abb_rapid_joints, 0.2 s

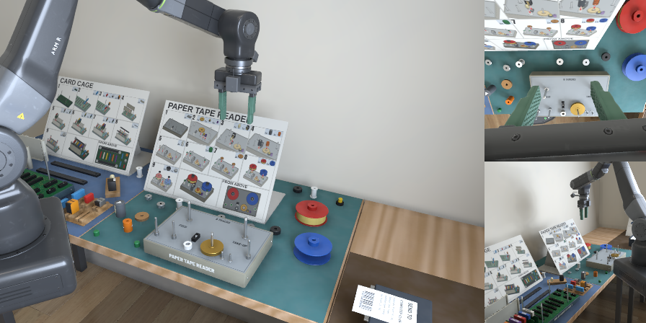R joints -17 41 70 0 69 -26, 616 98 1050, -1 0 -100, 68 -74 0, 65. Torso joints 510. Base. Camera 169 -768 1389, 43 79 -43, 89 -46 4
MoveAbsJ [-16.7,40.6,70.3,-0.1,69.5,-26.0], vmax, fine, tool0;
g_MoveTo 64.8;
Set_torso [510.0];
Set_base [0.0,0.0,0.0];

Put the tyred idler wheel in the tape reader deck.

MoveAbsJ [-19.9,46.4,59.9,0.0,74.1,-21.3], vmax, fine, tool0;
